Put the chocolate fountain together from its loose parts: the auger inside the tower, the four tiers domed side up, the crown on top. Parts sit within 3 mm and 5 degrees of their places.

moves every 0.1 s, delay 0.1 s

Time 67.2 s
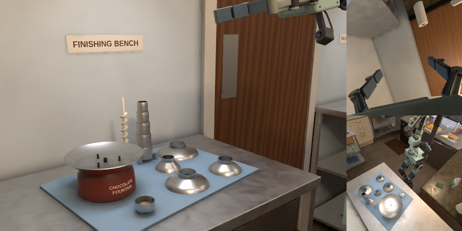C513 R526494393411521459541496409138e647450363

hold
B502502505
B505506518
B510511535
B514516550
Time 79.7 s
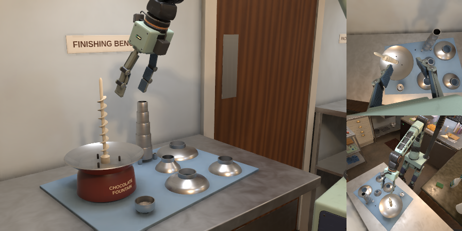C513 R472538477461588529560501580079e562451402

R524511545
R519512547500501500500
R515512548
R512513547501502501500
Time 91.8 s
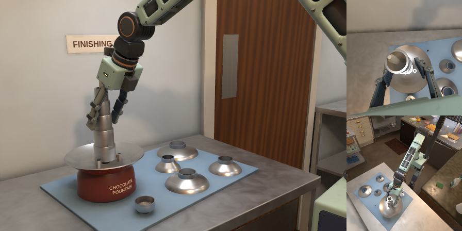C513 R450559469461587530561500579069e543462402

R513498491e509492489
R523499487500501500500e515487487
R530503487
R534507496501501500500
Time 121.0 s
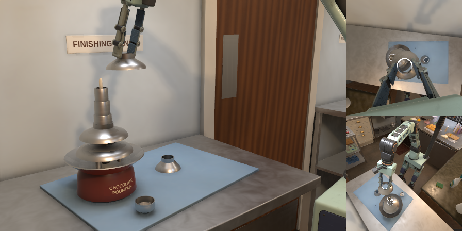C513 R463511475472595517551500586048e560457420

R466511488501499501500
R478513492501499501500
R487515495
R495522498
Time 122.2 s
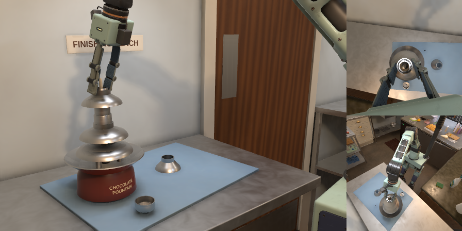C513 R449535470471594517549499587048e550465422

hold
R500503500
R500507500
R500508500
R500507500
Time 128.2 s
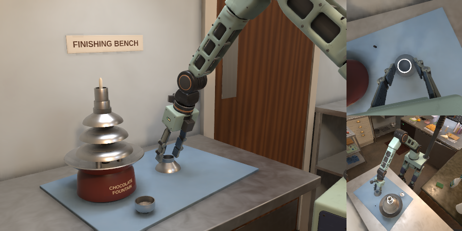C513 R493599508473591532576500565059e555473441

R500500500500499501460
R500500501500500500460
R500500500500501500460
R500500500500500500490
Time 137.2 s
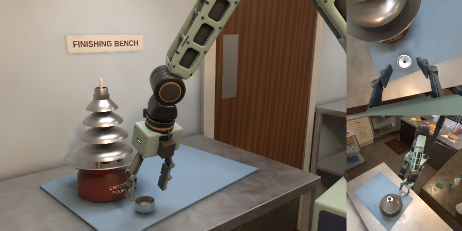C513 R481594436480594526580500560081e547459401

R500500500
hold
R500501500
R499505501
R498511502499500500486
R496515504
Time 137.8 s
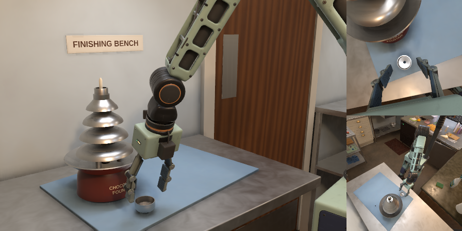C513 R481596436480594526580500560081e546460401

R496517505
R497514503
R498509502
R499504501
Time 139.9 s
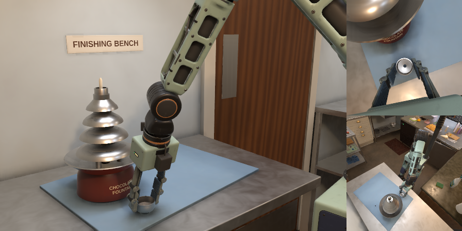C513 R479603438480595526580501560050e540465403

R500483500
R499470501500498500500
R498461502500497500500
R496453504500496500500
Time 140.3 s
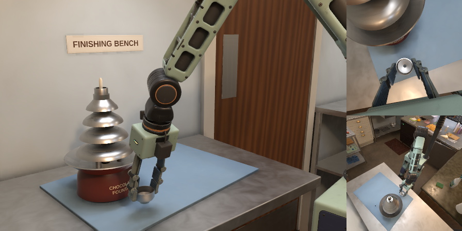C513 R479594438479594526579501561050e545461403

R493449504500495499500
R491447506500495499500
R490448508500495500500
R488449509500494500500
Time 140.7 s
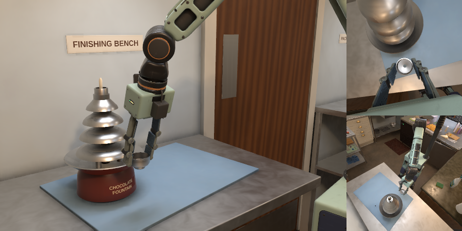C513 R476571441478595524574500567050e558453405

R487449510500494500500
R486450512500495500500
R485451513500495500500
R483452516500494500500
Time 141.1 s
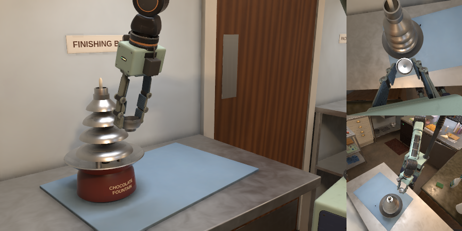C513 R470548445476595522568500573050e565451405

R482453518500494501500
R480456520500495501500
R478459524500495500500e485511518
R474465528500495500500e478517523
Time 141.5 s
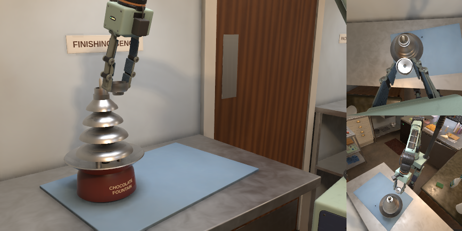C513 R462527453474595520562501579050e563452408

R473473532500495501500
R476484529501496501500
R480493526501498501500
R487501517
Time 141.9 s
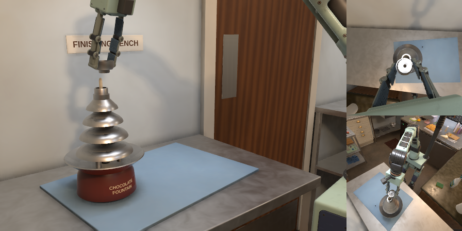C513 R452517466473595518556501583050e552461419

R493506508
R498505502
R499503500
R500502500500499500500
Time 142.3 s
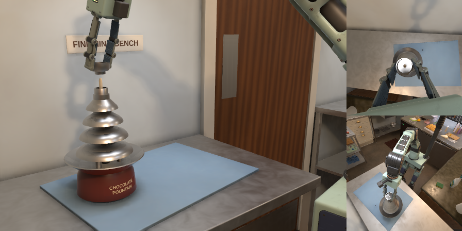C513 R449519470472594518556501583050e548465422

hold
hold
hold
R500503500
R500508500500501500500
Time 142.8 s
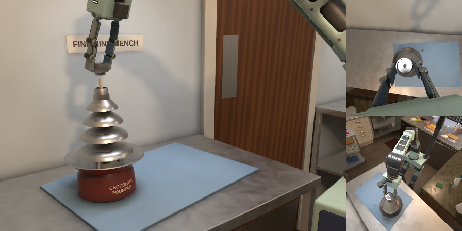C513 R449519470472594518555501583050e548465422

R500511500
R500512500
R500513500
R500514500
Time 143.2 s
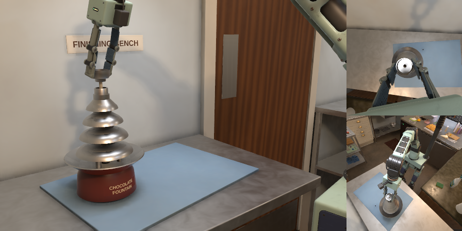C513 R449524470473594518556501583050e548465422

R501513500
R500510500
R500506500
R500504500
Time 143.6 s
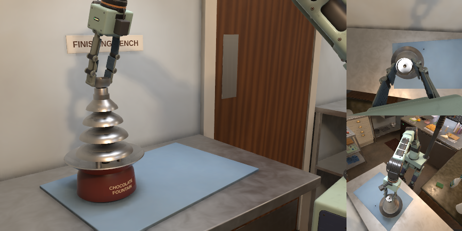C513 R449529470472594518556501583050e549465422

hold
hold
hold
R500500500500500500522
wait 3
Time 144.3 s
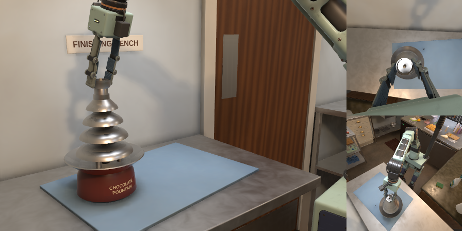C513 R449530470472594518556501583050e549465422

hold
hold
hold
hold
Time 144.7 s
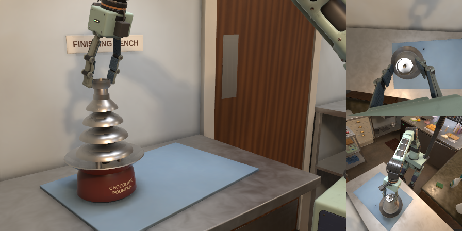C513 R449530470472594518556501583072e549465422

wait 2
R504495497500500500514
R509489494
R516480489
R522474486
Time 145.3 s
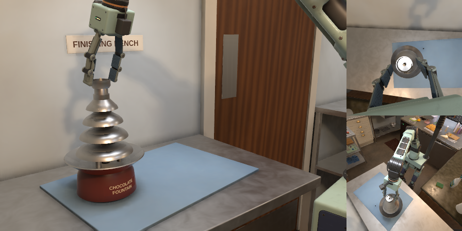C513 R451528468472594518556501583083e551463421

R526469483
R527467483
R523471486
R518478489
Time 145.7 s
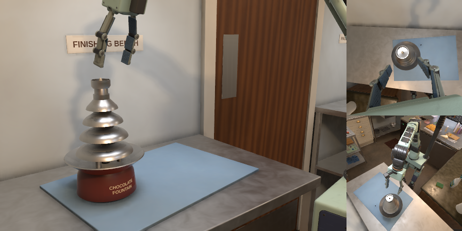C513 R462515461472594518556501583086e562454414

R512486492
R508491495
R504495497
R502498499
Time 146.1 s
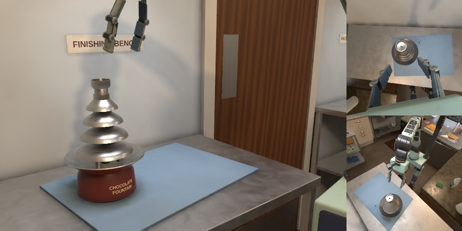C513 R468507457472594518556501583086e567451410

hold
hold
R500500500
hold
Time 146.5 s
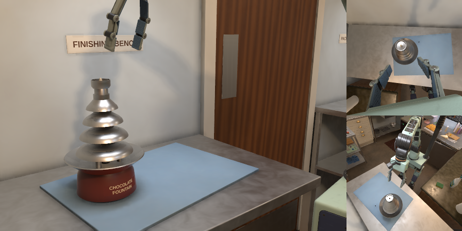C513 R468507457472594518556501583086e568451409

hold
hold
hold
hold
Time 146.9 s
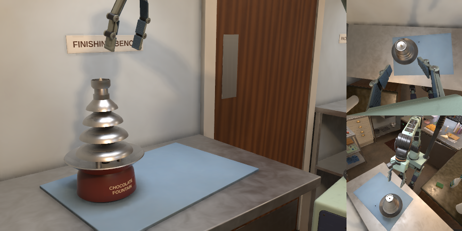C513 R468507457472594518556501583086e567451409

hold
hold
hold
hold
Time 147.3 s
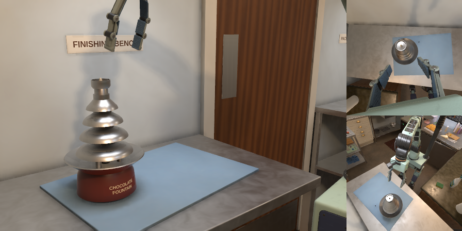C513 R468507457472594518556501583086e567451409

done
